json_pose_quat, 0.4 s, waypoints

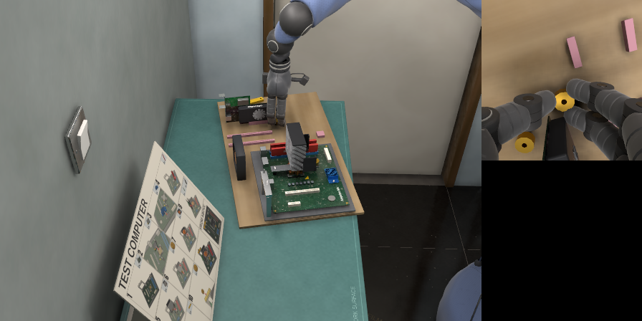R 870 -217 831, 0 2 -100, 14 99 2, 8, tips 0 -17 176, 15 14 178, -15 13 178. Base. Camera 830 1218 1939, 8 -74 -67, -100 -9 -3
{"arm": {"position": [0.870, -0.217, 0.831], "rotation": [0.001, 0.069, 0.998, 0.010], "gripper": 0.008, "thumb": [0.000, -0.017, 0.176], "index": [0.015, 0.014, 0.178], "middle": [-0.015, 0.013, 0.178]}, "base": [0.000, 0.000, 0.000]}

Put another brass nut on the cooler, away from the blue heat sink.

{"arm": {"position": [0.870, -0.210, 0.856], "rotation": [0.001, 0.069, 0.998, 0.011], "gripper": 0.000, "thumb": [0.000, -0.008, 0.173], "index": [0.015, 0.006, 0.176], "middle": [-0.015, 0.007, 0.176]}}
